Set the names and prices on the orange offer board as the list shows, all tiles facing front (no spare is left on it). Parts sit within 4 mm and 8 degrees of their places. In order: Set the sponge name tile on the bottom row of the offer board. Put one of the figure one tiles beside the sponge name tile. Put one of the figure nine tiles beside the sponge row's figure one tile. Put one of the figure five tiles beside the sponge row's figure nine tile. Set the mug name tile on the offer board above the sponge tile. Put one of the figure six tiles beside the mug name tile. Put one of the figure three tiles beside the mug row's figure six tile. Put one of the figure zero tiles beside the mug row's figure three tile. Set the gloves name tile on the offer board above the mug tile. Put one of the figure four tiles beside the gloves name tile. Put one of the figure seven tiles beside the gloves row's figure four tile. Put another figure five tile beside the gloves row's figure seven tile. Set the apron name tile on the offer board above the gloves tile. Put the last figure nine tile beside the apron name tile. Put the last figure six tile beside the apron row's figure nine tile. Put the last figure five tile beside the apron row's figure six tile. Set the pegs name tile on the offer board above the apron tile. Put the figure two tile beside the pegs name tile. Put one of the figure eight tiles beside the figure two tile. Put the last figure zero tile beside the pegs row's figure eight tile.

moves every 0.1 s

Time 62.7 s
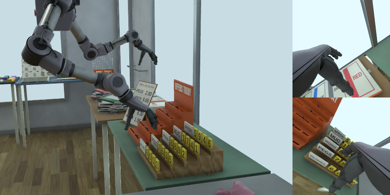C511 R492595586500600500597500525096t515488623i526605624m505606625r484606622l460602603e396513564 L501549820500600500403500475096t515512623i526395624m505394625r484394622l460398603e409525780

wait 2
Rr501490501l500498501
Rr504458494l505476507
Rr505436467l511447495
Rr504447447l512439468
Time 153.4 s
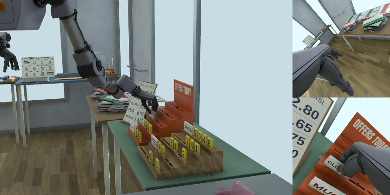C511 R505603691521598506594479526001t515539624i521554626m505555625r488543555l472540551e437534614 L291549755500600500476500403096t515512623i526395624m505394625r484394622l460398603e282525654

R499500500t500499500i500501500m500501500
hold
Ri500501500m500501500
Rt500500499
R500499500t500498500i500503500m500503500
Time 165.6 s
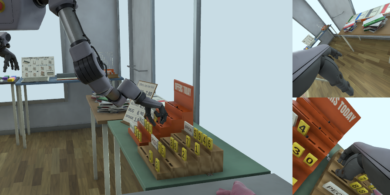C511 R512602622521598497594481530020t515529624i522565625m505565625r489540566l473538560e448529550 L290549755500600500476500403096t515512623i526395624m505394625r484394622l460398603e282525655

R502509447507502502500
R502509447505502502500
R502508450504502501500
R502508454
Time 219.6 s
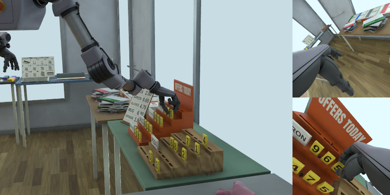C511 R529593652522598495593481533020t515529624i522565625m505564625r488542560l473538555e455533577 L290549755500600500476500403096t515512623i526395624m505394625r484394622l460398603e282525654

R499482497r500499505
R497483493r500499504
R493493485t500501500l500500501
R489505477501501500500r500499501
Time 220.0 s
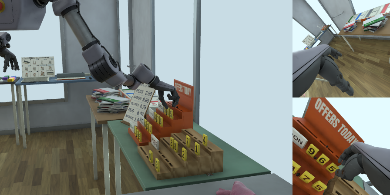C511 R528587649522597495593481533021t515529624i522565625m505564625r489541565l473537559e457531570 L291549755500600500476500403096t515512623i526395624m505394625r484394622l460398603e282525654

R483516468503502499500
R480520461504502498500
R478523456505502498500
R478524455506502498500
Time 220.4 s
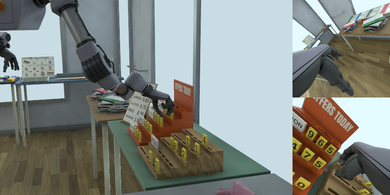C511 R520595632524597500593477529020t515530624i522565625m505564625r489540566l473537559e453528554 L290549755500600500476500403096t515512623i526395624m505394625r484394622l460398603e282525655

R477524455506502498500
R478523457505501498500
R481521463503501499500
R485520471
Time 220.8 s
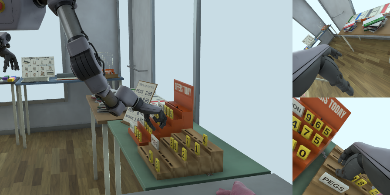C511 R510605614527596506593472525020t515530624i522565625m505564625r489540566l473537559e446525540 L290549755500600500476500403096t515512623i526395624m505394625r484394622l460398603e282525655

R492522483
R497524493
R499520498
R499514499
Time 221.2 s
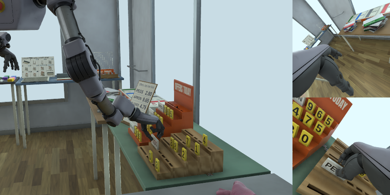C511 R508614609527596507593472525020t515530624i522565625m505564625r489540566l473537559e442527541 L290549755500600500476500403096t515512623i526395624m505394625r484394622l460398603e282525654

R500507500
hold
hold
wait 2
Rt500502500i500497500m500497500
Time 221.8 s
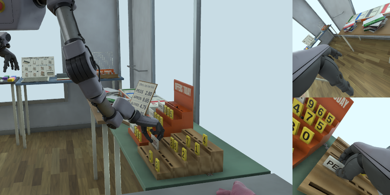C511 R508616609527596507593472525020t515530624i522565625m505564625r489540566l473537559e442528542 L290549755500600500476500403096t515512623i526395624m505394625r484394622l460398603e282525654

R500500500501500500500t500504500i500496500m500496500
Ri500496500m500496500
Rt500504500i500496500m500495500
Rt500503500i500496500m500496500
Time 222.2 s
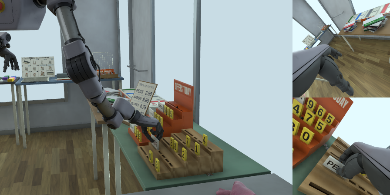C511 R508616609527596507593472524010t515534624i522560625m505559625r489540566l473537559e442528542 L290549755500600500476500403096t515512623i526395624m505394625r484394622l460398603e282525654

Rt500503500i500496500m500495500
Rt500503500i500495500m500495500
R500499500t500504500i500495500m500495500
R500494500t500499500i500495500m500501500
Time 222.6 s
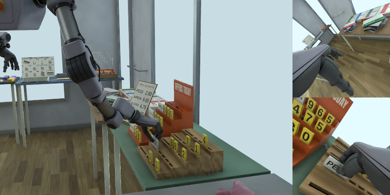C511 R508616609527596507593472524005t515535625i521555626m505555626r489540566l473537559e442528542 L290549755500600500476500403096t515512623i526395624m505394625r484394622l460398603e282525654

R500487500t501507498i500497499m500496498
R501478504t503525490i499490495m500489494r500501498l500500498
R503471510t505539480i499483491m500482490r500500497
R506468522500500498500t506541475i498479489m500481488l500500497
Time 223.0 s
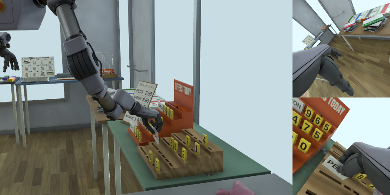C511 R508607611527596507593472524001t515538624i521554625m505553625r489540564l473537558e444524538 L290549755500600500476500403096t515512623i526395624m505394625r484394622l460398603e282525654

R508469533501500497500t506540476m500480488r500500497
R509470541502500495500t506539477i498478489r500500497l500500498
R510471543503500494500l500500498
R509473544503501493500r500500497l500500498
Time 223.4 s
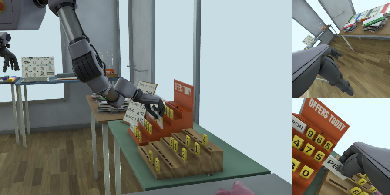C511 R513592630534593511591464523000t515539624i521554625m505553625r489540560l473537555e447527545 L290549755500600500476500403096t515512623i526395624m505394625r484394622l460398603e282525654

R510473545503501491500
R510476546504500490500r500501497l500501498
R510480545504500490500
R510483547504500490500
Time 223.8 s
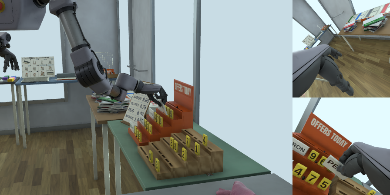C511 R517583647546588514585452521000t515539624i521554625m505553625r488541557l473538553e446534561 L291549755500600500476500403096t515512623i526395624m505394625r484394622l460398603e282525654

R511485549505500491500r500501499l500501498
R511489551505500491500
R511493550504500491500
R511497550503500493500r500501499l500501499
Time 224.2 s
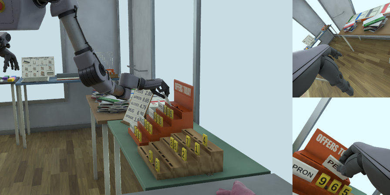C511 R523578673559578520577438516000t515539624i521554625m505553625r488542557l472539551e445537583 L290549755500600500476500403096t515512623i526395624m505394625r484394622l460398603e282525654

R512500550503500494500
R511501547502500496500
R510502540501500497500
R509503533
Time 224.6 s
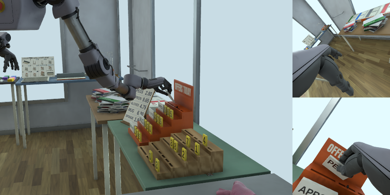C511 R528578692564574522573433515000t515539624i521554625m505553625r488543556l472540551e446533607 L290549755500600500476500403096t515512623i526395624m505394625r484394622l460398603e282525654

R507506525
R503509514
R501510506
hold
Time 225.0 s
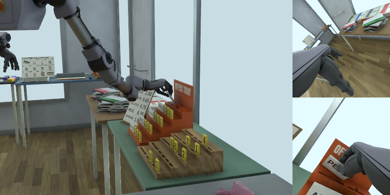C511 R529581698564574522573433515000t515539624i521554625m505553625r488543556l472540551e448527619 L290549755500600500476500403096t515512623i526395624m505394625r484394622l460398603e282525654

R500502499
hold
hold
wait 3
R497501499497497502500
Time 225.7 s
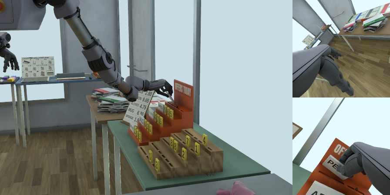C511 R529582698563574522573433515000t515539624i521554625m505553625r488543556l472540551e448527619 L290549755500600500476500403096t515512623i526395624m505394625r484394622l460398603e282525654

R494503498494494503500
R493505496496495502500
R494504497499498502500
R497502498499500505500
